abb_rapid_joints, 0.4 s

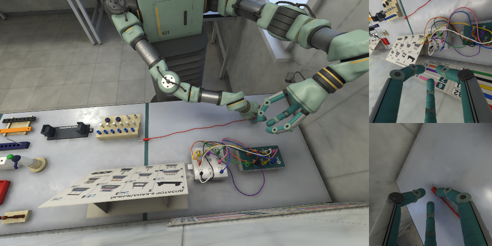R joints 66 -16 -78 51 95 -55 165, 519 316 46, 6 70 -71, -5 -71 -70, 27, tips 0 -21 146, 19 11 147, -19 11 147. L joints 99 20 -67 37 145 -114 -20, 677 140 349, 11 -60 -79, -14 78 -61, 27, tips 0 21 146, 19 -11 147, -19 -11 146. Torso joints 352. Base. Camera 819 -153 777, -44 12 -89, 28 96 0
T_ROB_R: MoveAbsJ [65.6,-15.7,-78.3,50.5,94.8,-55.3,165.1], vmax, fine, tool0;
T_ROB_R: g_MoveTo 27.1;
T_ROB_R: Set_thumb [0.0,-20.6,146.3];
T_ROB_R: Set_index [19.0,11.0,146.7];
T_ROB_R: Set_middle [-19.1,11.1,146.8];
T_ROB_L: MoveAbsJ [98.9,20.4,-66.6,36.7,144.8,-114.5,-19.7], vmax, fine, tool0;
T_ROB_L: g_MoveTo 27.4;
T_ROB_L: Set_thumb [0.0,21.4,146.2];
T_ROB_L: Set_index [19.0,-11.2,146.6];
T_ROB_L: Set_middle [-18.8,-10.7,146.5];
Set_torso [351.9];
Set_base [0.0,0.0,0.0];

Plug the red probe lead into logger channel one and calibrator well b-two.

T_ROB_R: MoveAbsJ [72.8,-6.8,-79.0,65.4,103.3,-70.8,157.6], vmax, fine, tool0;
T_ROB_R: g_MoveTo 28.2;
T_ROB_R: Set_thumb [0.0,-21.3,146.2];
T_ROB_R: Set_index [19.4,10.8,146.3];
T_ROB_R: Set_middle [-19.2,11.7,147.2];
T_ROB_L: MoveAbsJ [98.9,20.5,-66.6,36.9,144.8,-114.4,-19.8], vmax, fine, tool0;
T_ROB_L: g_MoveTo 27.5;
T_ROB_L: Set_thumb [0.0,21.9,146.2];
T_ROB_L: Set_index [19.4,-11.5,146.7];
T_ROB_L: Set_middle [-19.5,-11.0,146.3];
Set_base [0.0,-0.1,0.0];
